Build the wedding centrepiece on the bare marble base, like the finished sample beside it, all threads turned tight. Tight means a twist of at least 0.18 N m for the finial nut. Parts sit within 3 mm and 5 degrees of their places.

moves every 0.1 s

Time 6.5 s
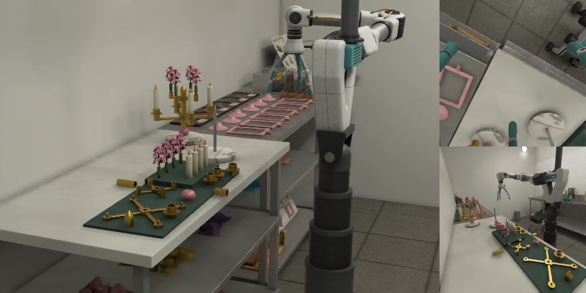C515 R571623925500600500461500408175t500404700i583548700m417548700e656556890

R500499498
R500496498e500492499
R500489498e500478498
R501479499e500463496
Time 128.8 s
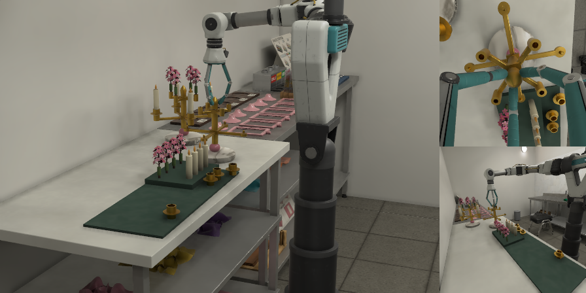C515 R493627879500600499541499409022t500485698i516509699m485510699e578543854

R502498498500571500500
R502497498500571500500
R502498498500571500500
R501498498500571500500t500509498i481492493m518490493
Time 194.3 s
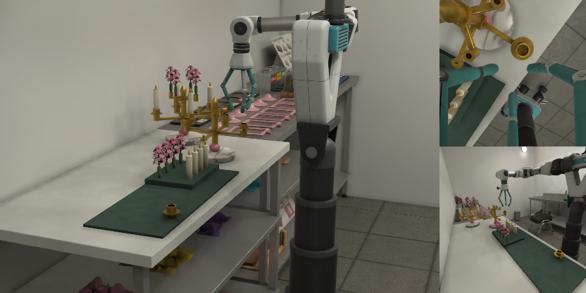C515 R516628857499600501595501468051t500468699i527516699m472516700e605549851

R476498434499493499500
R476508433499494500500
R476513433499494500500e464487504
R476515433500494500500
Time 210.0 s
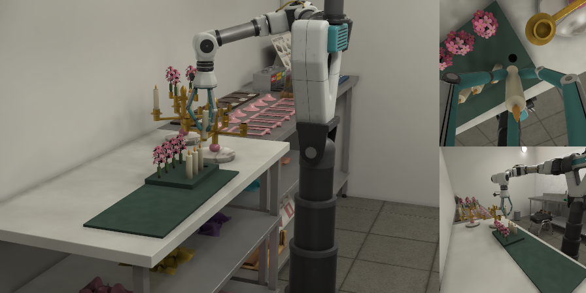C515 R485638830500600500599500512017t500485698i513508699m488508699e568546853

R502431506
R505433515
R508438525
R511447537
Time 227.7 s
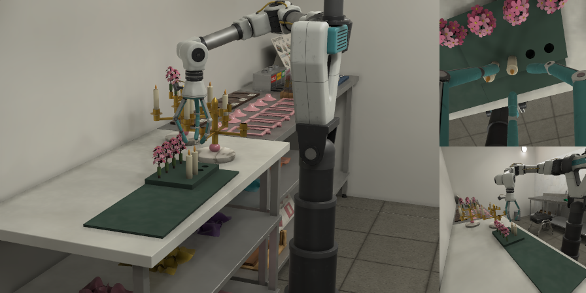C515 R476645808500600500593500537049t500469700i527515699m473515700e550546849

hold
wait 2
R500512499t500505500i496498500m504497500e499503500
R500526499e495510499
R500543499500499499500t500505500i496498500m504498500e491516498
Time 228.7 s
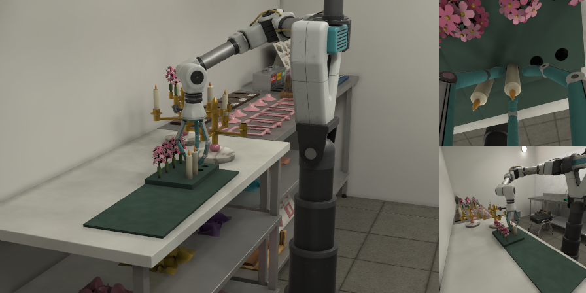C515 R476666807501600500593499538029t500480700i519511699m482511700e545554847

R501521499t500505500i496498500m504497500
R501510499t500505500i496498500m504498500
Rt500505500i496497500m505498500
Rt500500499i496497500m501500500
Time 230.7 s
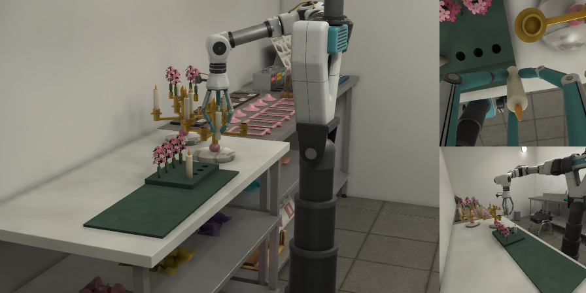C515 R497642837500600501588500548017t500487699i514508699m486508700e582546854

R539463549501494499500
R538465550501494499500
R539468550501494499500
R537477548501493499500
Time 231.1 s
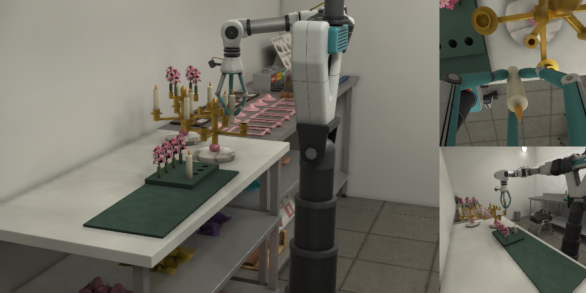C515 R510630855500600502584499554017t500487699i514508699m486508700e598548852

R534490543501493499500
R526504533
R516516520501496500500
R508518510
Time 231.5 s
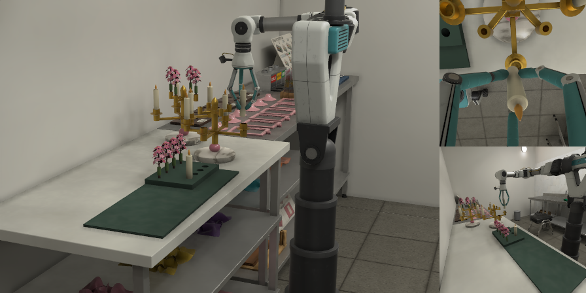C515 R519630867500600502581499559017t500487699i514508699m486508700e607550851

R504512503t500507498i490495496
hold
hold
hold
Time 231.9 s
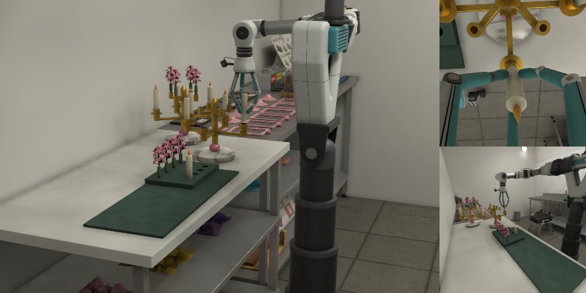C515 R520633869500600503580498560017t500487699i513508699m486508700e607551850

hold
R499502497500500498500
R498505497
R498509497501500498500
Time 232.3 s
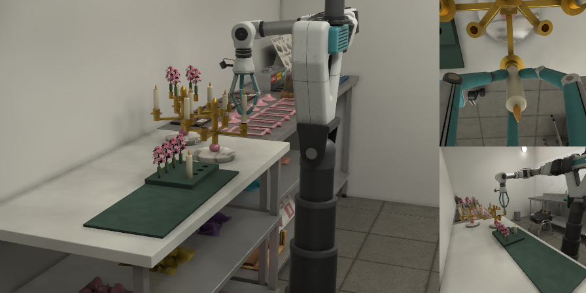C515 R520635868502600503580497560017t500487699i513508699m486508700e606550851

R499510498
R500510498
R501510498500500500500
R501510498
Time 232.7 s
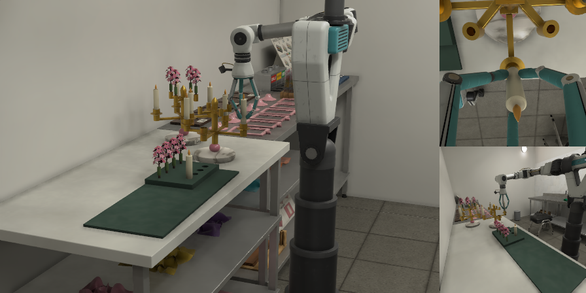C515 R520638868502600503580496560017t500487699i513508699m486508700e605551851

R501510498
R500507499
hold
Rt500506499i491495497m511493496
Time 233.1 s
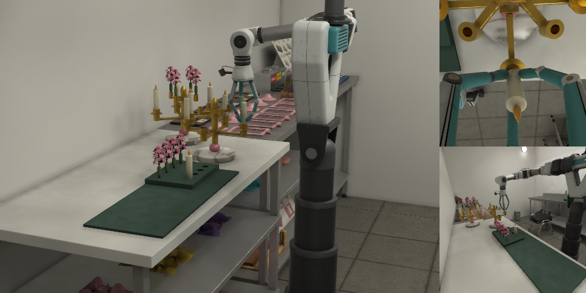C515 R519641868502600503580496560017t500487699i513508699m486508699e604551851

Rt500507498i490494496m513492495
Rt500509498i488493496m514492495
Rt500510497i487493495m515491494
Rt500505499i493496498m508495498
Rt500499500i500500501m500500501
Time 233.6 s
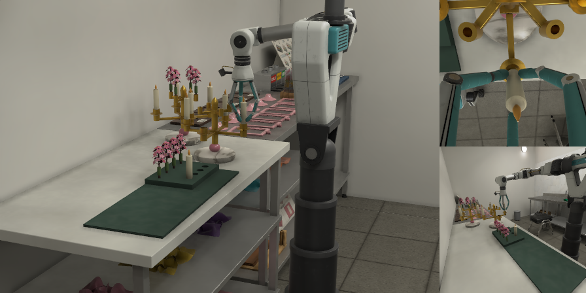C515 R519641868502600503580496560018t500486699i513508699m486508700e604551851

Ri501500500m499500500
Rt500498500i501501500m499501500
R501499498t500498500i502501499m499501499
Rt500497500i502501500m498501500
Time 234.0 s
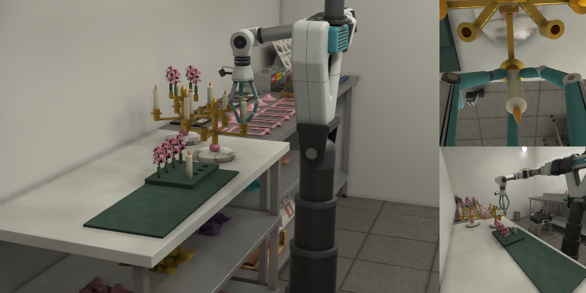C515 R520641868503600503580496560022t500484699i515510699m484509700e604551851

Rt500491500i508504500m493504500
Rt500486500i512506501m489506500
Ri509505500m492505500
Ri504502500
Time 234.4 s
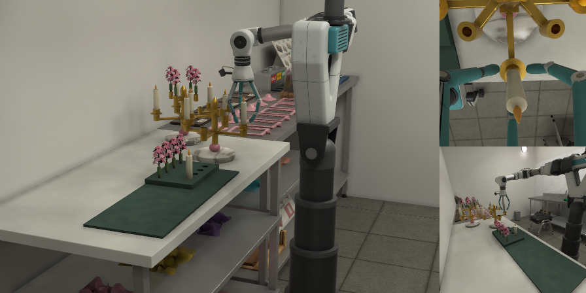C515 R520641868502600503580496560048t500469699i527515699m474515700e604551851

hold
hold
R501492499
R501481499
R500466498
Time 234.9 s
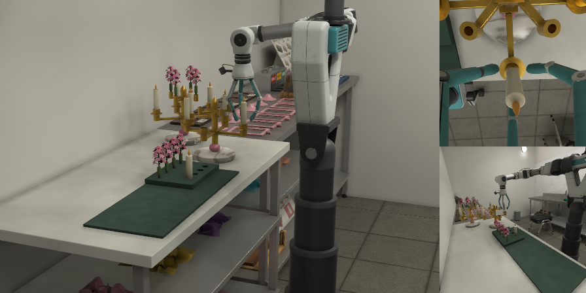C515 R520638868502600503580496560049t500469699i527515699m474515700e605551851

R500452498
R498444495
R495442490
R488451479
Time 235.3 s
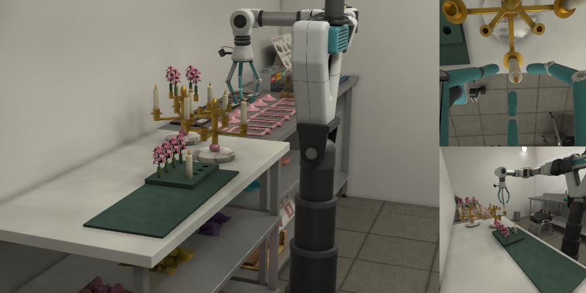C515 R519621867502600503580497560049t500469699i527515699m474515700e606549851

R479465466499500500500
R471483455e476486504
R466498448e471485505
R465509446
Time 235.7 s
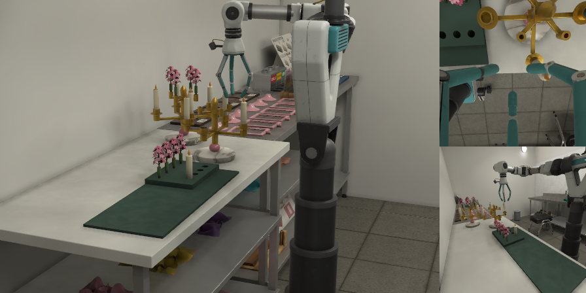C515 R509615852502600503580497560049t500469699i527515699m474515700e598545852

R465517445499500501500
R465521445
R465524445
R465524445
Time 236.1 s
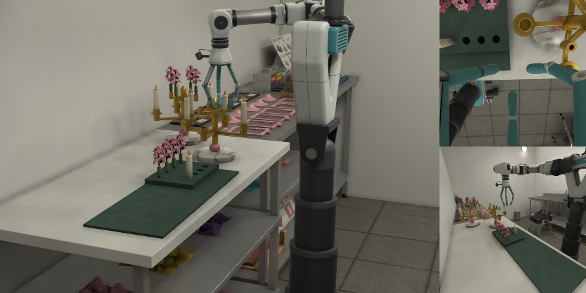C515 R497623835502600502580497560049t500469699i527515699m474515700e584542853

R465524445499500501500e451496498
R465524445
R466524445
R466525446499500501500
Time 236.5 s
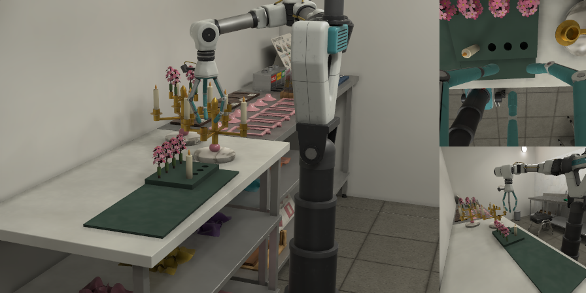C515 R485631817501600502580498560049t500469699i527515699m474515700e566541852

R466525446
R468525450499500501500
R471525455499500501500e455508486
R478524464
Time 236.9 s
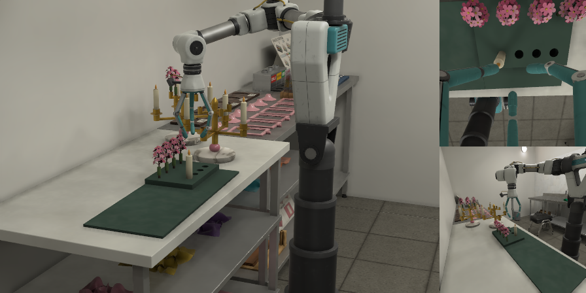C515 R475640801501600501580499560049t500469699i527515699m474515700e547543847

R486522475
R493517486
hold
hold
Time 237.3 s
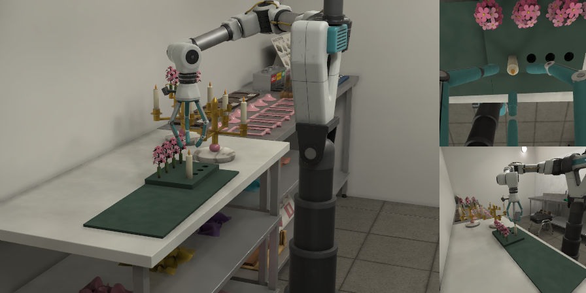C515 R472645796501600500580499560049t500469699i527515699m474515700e540545845

hold
hold
R501512499t500503500i498499500m503498500
R501526500500500501500t500505500i496498500m505497500
R501543500t500505500i496498500m505497500
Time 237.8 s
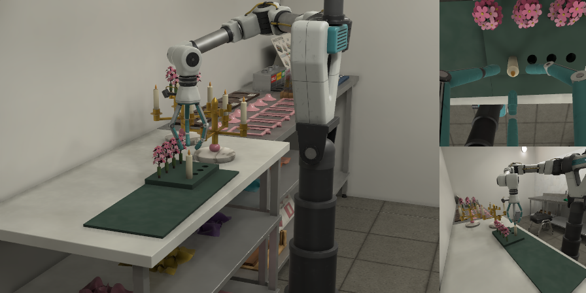C515 R472649796500600500580500560043t500472699i525514699m476513700e540547845

R501551500t500505500i496498500m505497500
R501551499t500505500i496498500m505497500e491524495
R501545498t500505500i496498500m505497500
R501533498t500505500i496498500m505497500
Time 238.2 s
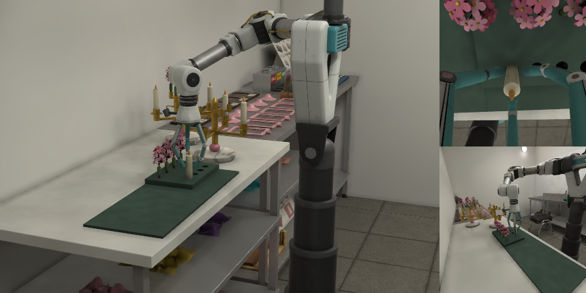C515 R472666796500600500580500560029t500479699i520512699m483510700e537555843

R501521498t500505500i496498500m505497500
R501510499t500505500i496498500m505497500
Rt500505500i496498500m505497500
Rt500499500i496497500m501500499
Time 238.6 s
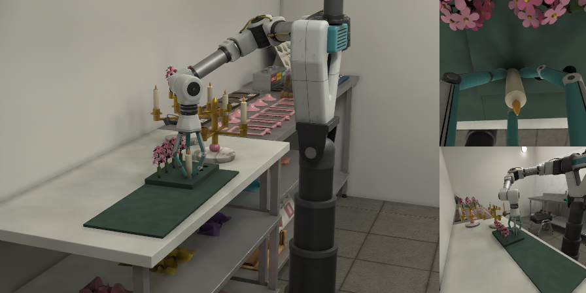C515 R472671796500600500580500560019t500484700i515510699m487507700e536558842

Rt500503499i498498499m505498498
Rt500507497i493495497m510494496
Rt500509497i491495497m511494496
R500493499
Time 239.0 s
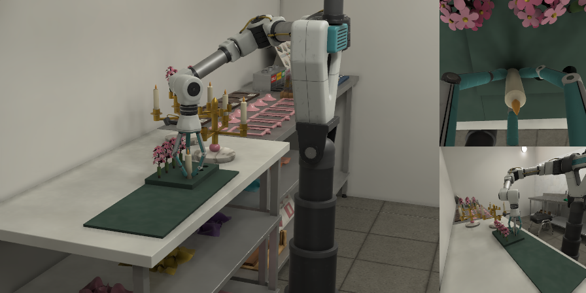C515 R472671796500600500580500560017t500485699i514509699m488506699e536558842

R500481499
R501468504500501500500i491495497
R504459514500502500500m510493496
R508455528501504500500
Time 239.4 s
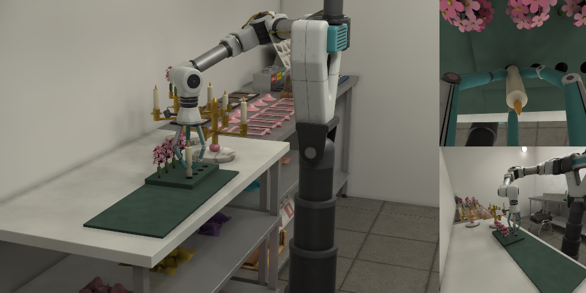C515 R472665797500600500580500560017t500485699i515509699m489507699e539554844

R511455541501507500500
R513457550501508501500
R514460556501509501500e545482514
R514462558501508501500
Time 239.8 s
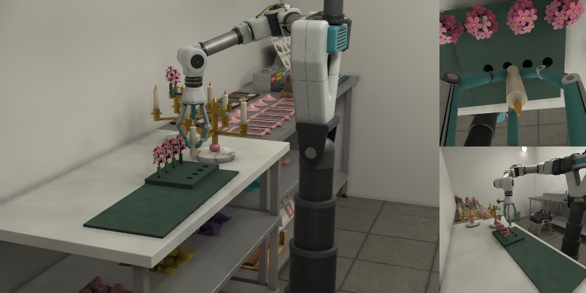C515 R476649814499600501585501552017t500485699i515509699m489507699e553548850

R514463559502508500500
R514464559502508500500
R514466559502509501500
R513470556502509501500
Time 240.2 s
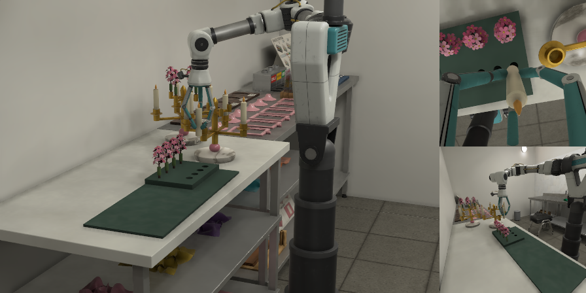C515 R480638834498600503590501544017t500485699i515509699m489507699e566544852

R513476549501507501500
R510485538501505500500
R507497525t500507498i490495496m509493496
R504503513
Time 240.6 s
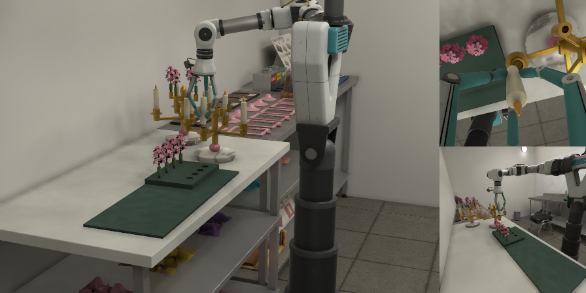C515 R483632849497600503593501538017t500485699i514509699m488506699e573544853

R502503505
hold
hold
hold
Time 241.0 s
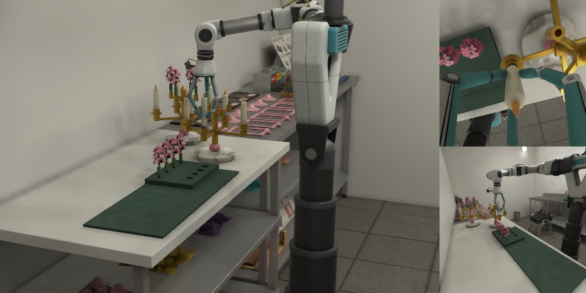C515 R484633851498600504593501538017t500485699i514509699m488506699e573544853

R499502499501500499500
R499505499501500498500i492494497m510494497e492497499
R499508499e493499499
R499509499
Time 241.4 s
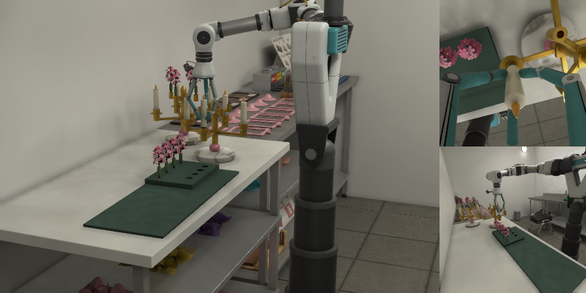C515 R483636851500600504593499538017t500485699i514509699m488506700e571544853

R500510498
R501510498
R501511498
R501510498
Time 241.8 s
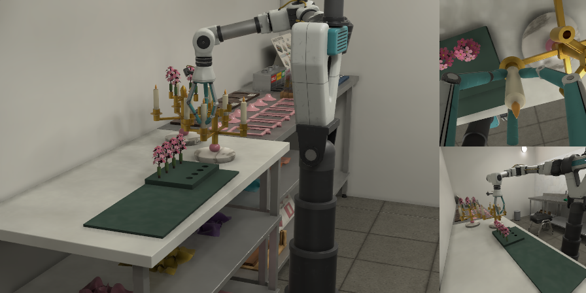C515 R483640851500600504593499538017t500485699i514509699m488506700e570545853

R501507499
hold
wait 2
Rt500504499i495497498m505497498
Rt500501500i500500501m500500501
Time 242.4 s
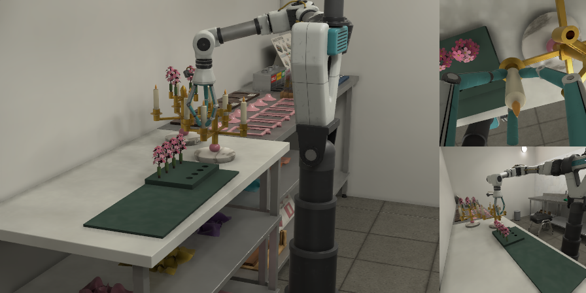C515 R483641851499600505593499538017t500485699i514509699m488506700e570546853

Rt500499500i501500500m499500500
Rt500498500i501501500m499501500
Rt500498499i502501499m498501499
R500499498t500497500i502501500m498501500
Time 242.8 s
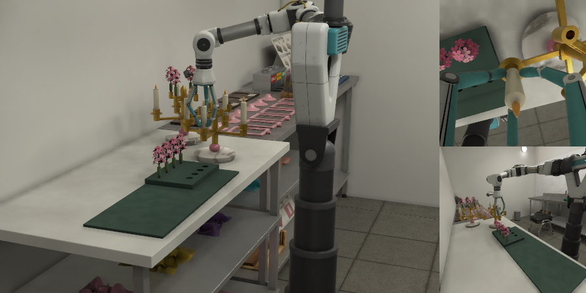C515 R483641851500600504593499538022t500482699i516510699m487507700e570546853

Rt500492500i507504500m490506500
Rt500487501i512507501m487508500
Rt500484500i515508500m485509499
Rt500487500i512507500m488507499
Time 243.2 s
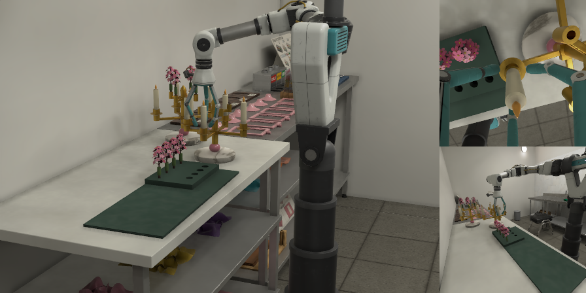C515 R483641851500600505593499538052t500468699i529517700m473515700e570546853

Ri505503500m493504500
hold
R501492498
R501482499
